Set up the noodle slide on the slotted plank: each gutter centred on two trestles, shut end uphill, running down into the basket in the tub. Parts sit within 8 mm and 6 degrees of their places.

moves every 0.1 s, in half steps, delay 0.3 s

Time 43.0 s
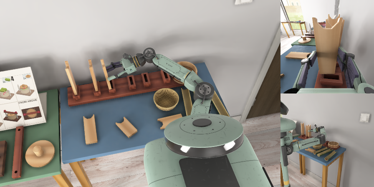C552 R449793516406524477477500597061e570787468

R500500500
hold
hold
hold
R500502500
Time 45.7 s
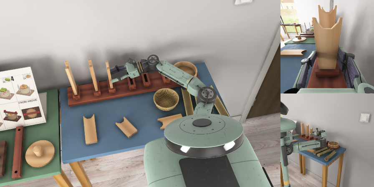C552 R451804519404521482481500598061e575796468

hold
hold
hold
hold
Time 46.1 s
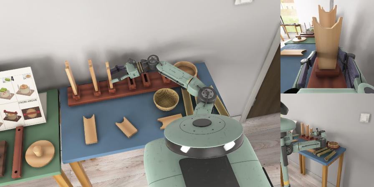C552 R451804519404521482481500598065e575796468

hold
hold
R503500499
R509498501
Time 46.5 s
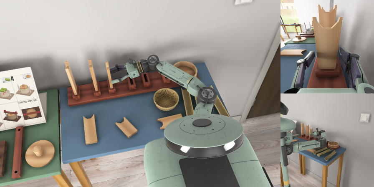C552 R451804519404521482481500598075e575796468

R519496501
R534492497497500498500
R546490486493498495500
R544490467490496493500e538472477
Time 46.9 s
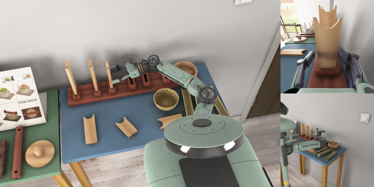C552 R452804520404521482481500598075e575796468

R530494446487494491500
R512500426485494487500
R499504414485494487500
R490504416485494490500
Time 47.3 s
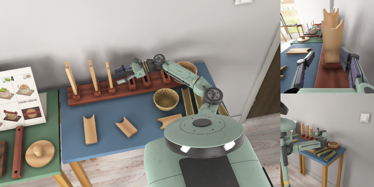C552 R460802515405523479480506598075e581793464

R487506423487494491500
R489504442490494493500e507478490
R493502464493496495500
R496500481
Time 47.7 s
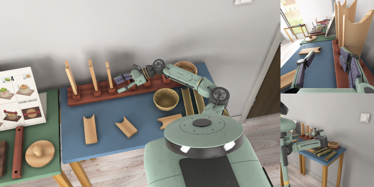C552 R460803498408528473478518596075e588787460

hold
hold
R500500500
hold
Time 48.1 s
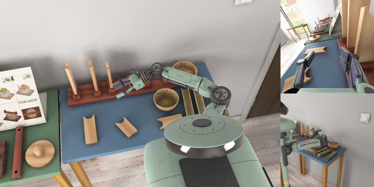C552 R459803491409530470476522595075e589783458

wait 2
R497502498499498497500
R493504493496498495500
R488506489491496492500e487498508
R483508483486496488500e478500514
R476512479483494483500e470500518
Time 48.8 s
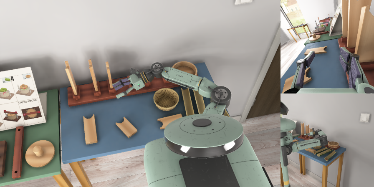C552 R459803491410530470476522594075e589783458

R472514471480494479500e464498521
R469516467479494474500e457498524
R466518465476494469500e451496525
R463522462474496463500e443494526
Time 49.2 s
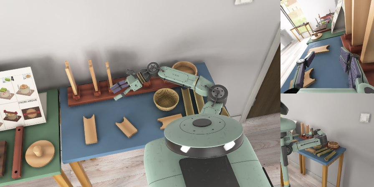C552 R455805488413535464475533591075e584782461

R461526458475498459500e436494526
R462526457474500453500e433494524
R462526457478504448500e426492522
R463526458480508445500e423492520
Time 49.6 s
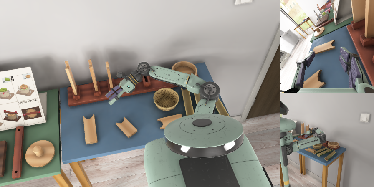C552 R448809480424546454481553583075e575782466

R462528459484512443500e420496518
R466526462486518442500e418492514
R466524465490522440500e416494510
R467522467495526441500e416494505
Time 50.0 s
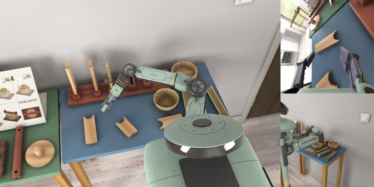C552 R441814471443562446505568573075e559781470

R467518470500528444500e417492501
R469516471505532447500e422494497
R469512474508534450500e422494493
R473508476510536454500e425492489
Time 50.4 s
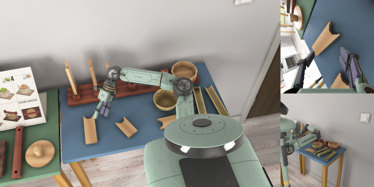C552 R434819465462576447539565566075e542780472

R473504479514536459500e431492487
R475502480515534464500e437494486
R477500484516532470500e443496485
R479498485515532474500e447496485
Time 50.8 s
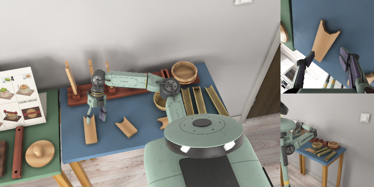C552 R427822458484589458576538552075e526778471

R480498486515530479500e457496485
R485496487512524482500e463496487
R488498489512520486500e469498488
R490498493508514491500e480498491
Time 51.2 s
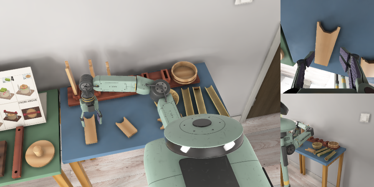C552 R423822455497596471593513535075e514777468

R493500495506510495500e487500494
R497498498
hold
hold
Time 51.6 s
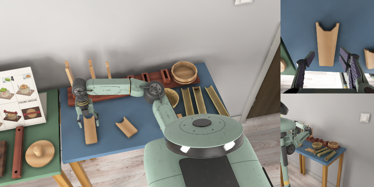C552 R420822452503598478598501521075e507777465

hold
R500508500
R500516500
R502526501
R500528500
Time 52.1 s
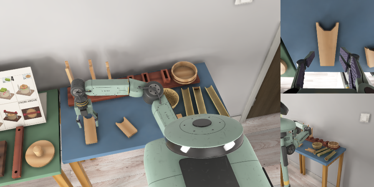C552 R419821452504598480598500519075e506777465

R500526500
R500520500500500500479
R500512500
R500506500
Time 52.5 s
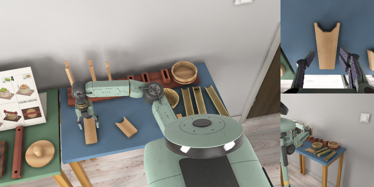C552 R420826452504598480598500519075e507779466

hold
R500500500
R500492500
R504482501499500502500
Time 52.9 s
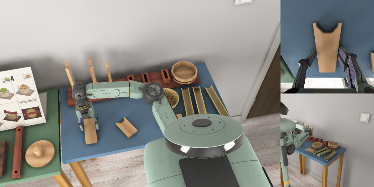C552 R419829452504598480598500519065e507780466

R517468507499496504500
R533458515497492508490
R552452524495488514500
R564450530493484517500
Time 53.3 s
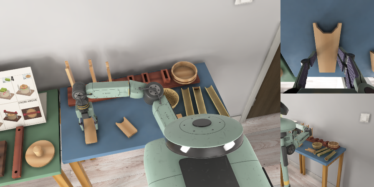C552 R420827452504598479598500519061e507779466

R574450534493480517500
R580448536492478519500
R583450535492478519500
R583450535490480518500
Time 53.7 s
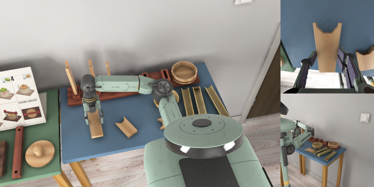C552 R429818457496597477596510526060e520777469

R581450534490480518500
R582450537488480518500e576500496
R582450537489478516500e569496492
R580450536489478516500e562488487
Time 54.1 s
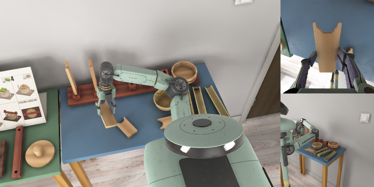C552 R446807464487595471589524540060e539779472

R577452533489480516500e555486487
R573454531488482514500e547480484
R558464525490486510500e535478485
R539476517494490505500e520484489
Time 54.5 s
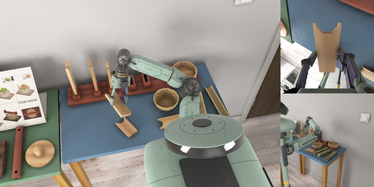C552 R463797472480590461577539550060e554778471

R519488508496494502500
R508496503
hold
hold
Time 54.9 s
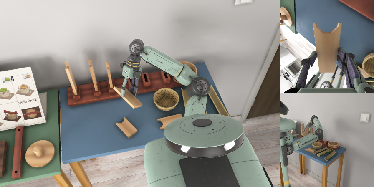C552 R475789477477585453569549554060e562775468

hold
hold
R499500502502498504500
R497502505505494506500e502492497
R496504509509488508500e503482492
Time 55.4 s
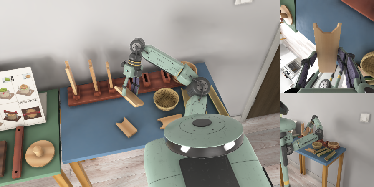C552 R476789478478585452568549555060e562775468

R494506513512484511500e504476491
R493508517516480516500e511478488
R491508520521476522500e515476486
R489508526524474529500e521476483
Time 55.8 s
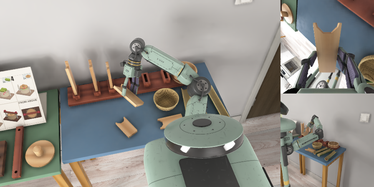C552 R475789479477586454562550561060e562773467

R490506532526472533500e530480482
R492506536529470539500e537490482
R493506539529468546500e544500482
R495504543527468553500e549512485
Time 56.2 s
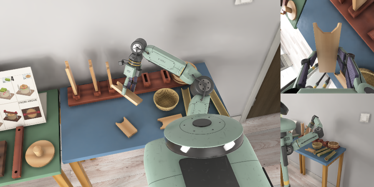C552 R473791484469587462541548577060e565768464

R497502547525472556500e550524488
R499502550524474558500e547536491
R504504554521478558500e541546497
R507502556519482557500e537552499
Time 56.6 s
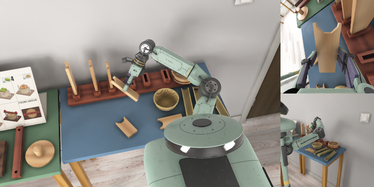C552 R472792492448580470507539592060e573768461

R512504560516488555500e528550502
R514502561515494552500e522550503
R519504567513500548500e518546502
R522506566512504542500e517544500
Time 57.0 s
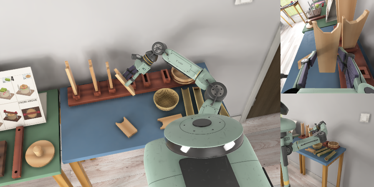C552 R473793503424558470480523595060e582777460

R524508560509508536500e512532501
R524508553508512527500e515526496
R523508545505512521500e513520495
R517504531505508513500e506510499
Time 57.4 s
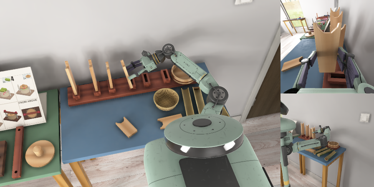C552 R476793515410535473475509596060e586786461

R509504518503504507500e504506498
hold
hold
R500500500500500500500
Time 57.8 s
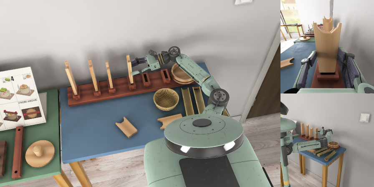C552 R481795525404521482481500598060e588791460

R500500500
R500502500
R498506499
R499510502
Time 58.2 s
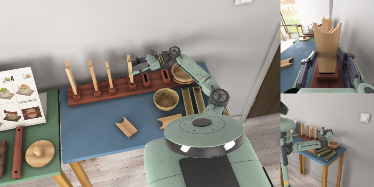C552 R481795525404521482482500598060e588791460

R499512502
R500512500
R500512500
R500510500
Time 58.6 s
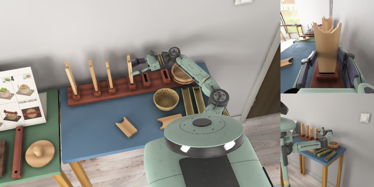C552 R481797525404521482482500598060e588792460

R500512500
R500512500
R500512500
R500510500
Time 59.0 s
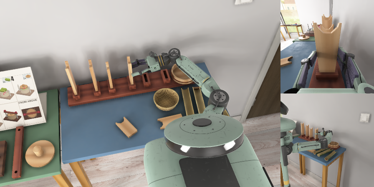C552 R481799525404521482481500598060e588793460

R500512500
R502512501
R500512500
R500512500
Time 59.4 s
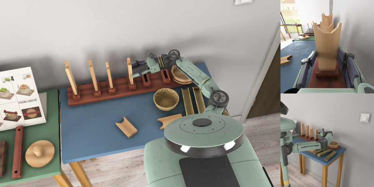C552 R480801525404521482481500598060e588794461

R500512500
R502512501
R500512500
R500510500
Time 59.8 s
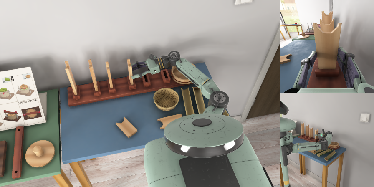C552 R480804525404521482481500598060e588796461

hold
hold
R500502500500500500514
hold
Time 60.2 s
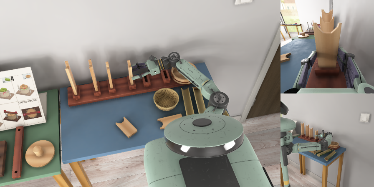C552 R481806525404520482481500598060e589797461

hold
hold
hold
hold
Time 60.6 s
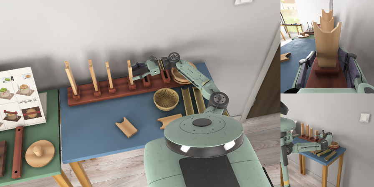C552 R481806525404520482481500598071e589798461

hold
hold
R503498499
R512498501
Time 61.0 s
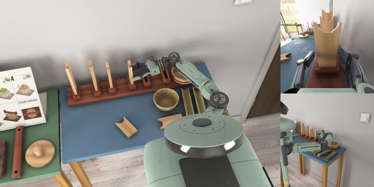C552 R481806525404520482481500598075e589798461

R524494497501500496500
R539490483503500485500e526458477
R549486464505500475500e536424462
R555488441507498461500e541406448
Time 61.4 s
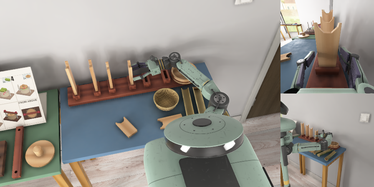C552 R482806525404521482481500598075e589798460

R553490423509498452500e537392436
R546498408509498448500e534400429
R539506398511498445500e529418430
R534510395511498445500e523440438
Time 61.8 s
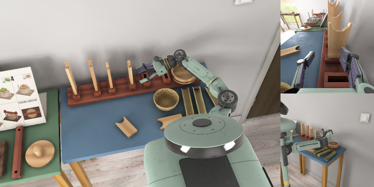C552 R492804517410541483481500598075e596785453

R532514391511498442500e517452446
R531514392510498444500e510460458
R529516391510496444500e504466466
R531520395510496444500e499476480
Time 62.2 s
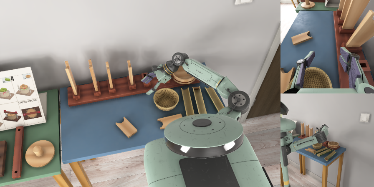C552 R501805496433573488481499598075e603767438

R535526396510498444500e495486494
R539530398511498442500e490492508
R540534411510498444500e481498524
R538542434509498445500e469500542
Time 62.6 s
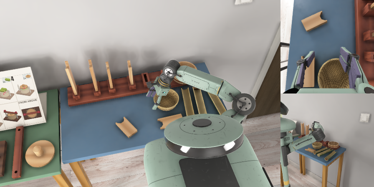C552 R507809474467594494479499598075e604760430

R532544461507498454500e462506552
R522536481505498465500e466514552
R512524494503500478500e475522543
R506514499501500488500e486522531
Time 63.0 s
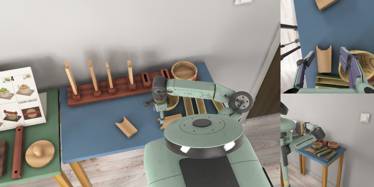C552 R516817457505600502478499598075e601758433

Re494518520
R500502500501498498500
hold
R500500500500500500500
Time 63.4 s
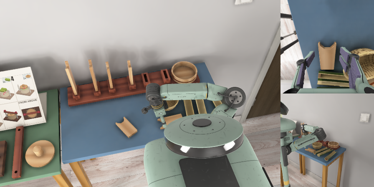C552 R518821456520598504478500598075e596762442

hold
R500500500500500500497
R500502500
R500506500
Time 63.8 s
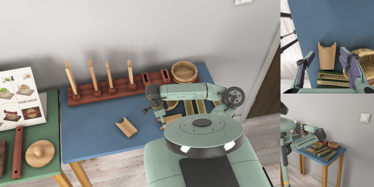C552 R518822456520598505478500597075e596763443

R500512500
R500516500498500499500
R500522500
R500524500
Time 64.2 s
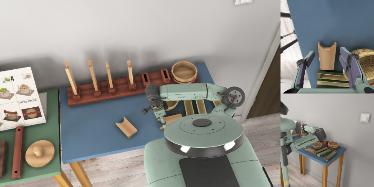C552 R518822456520598505478500597074e596763443

R500524500
R500518500500500500482
R500510500
hold
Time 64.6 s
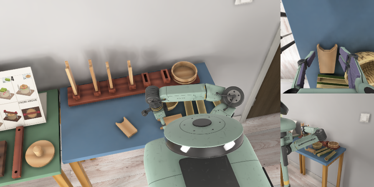C552 R518827456521598504478500597072e596764444

hold
R500498500
R500490500
R499476502499500502490
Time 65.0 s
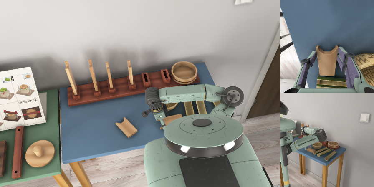C552 R518829456521598504478500597061e596765445

R495458504494500505500
R488440506490498508500
R484424509485498511500
R479414510481498514500
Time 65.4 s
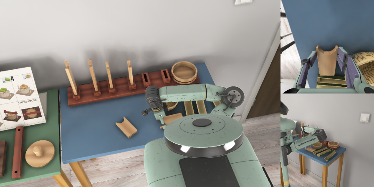C552 R518825456520598504478501597061e596765444

R476408510478498514500
R476408510478498514500
R476410510478498514500
R480424511482500512500
